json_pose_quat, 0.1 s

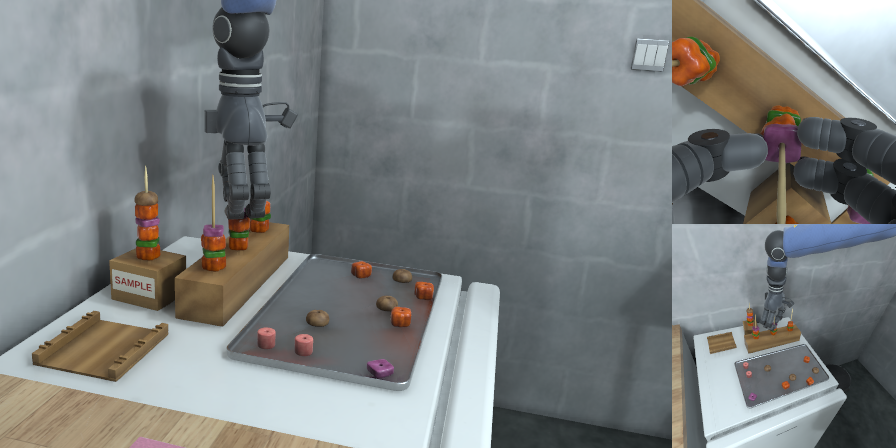R 854 -229 119, 0 0 -100, -45 89 0, 18, tips 0 -23 159, 15 18 160, -15 18 160. Base. Camera 625 708 419, 8 -95 -31, -99 -11 6
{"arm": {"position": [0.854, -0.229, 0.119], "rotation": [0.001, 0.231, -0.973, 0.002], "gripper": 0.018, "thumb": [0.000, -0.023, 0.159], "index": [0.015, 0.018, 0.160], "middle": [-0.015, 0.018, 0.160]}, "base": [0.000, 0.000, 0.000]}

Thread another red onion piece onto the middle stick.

{"arm": {"gripper": 0.003, "thumb": [0.000, -0.018, 0.156], "index": [0.015, 0.014, 0.157], "middle": [-0.015, 0.013, 0.157]}}
